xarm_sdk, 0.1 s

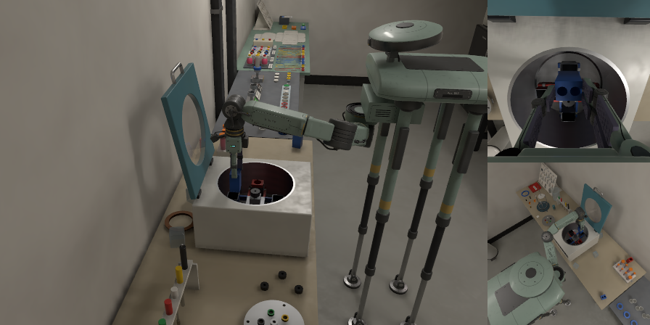R 696 300 249, 0 0 -100, 1 -100 0, 45. Base. Camera 501 1542 1036, 11 -85 -52, -99 -13 0
arm.set_servo_cartesian([696.1, 300.1, 248.9, 179.9, 0.1, 0.5])
arm.set_gripper_position(316)
base.move(0.0, 0.0, 0.0)

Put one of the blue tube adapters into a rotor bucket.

arm.set_servo_cartesian([702.4, 299.5, 235.9, 179.9, 0.1, 0.5])
arm.set_gripper_position(224)
base.move(-0.1, 0.2, 0.0)
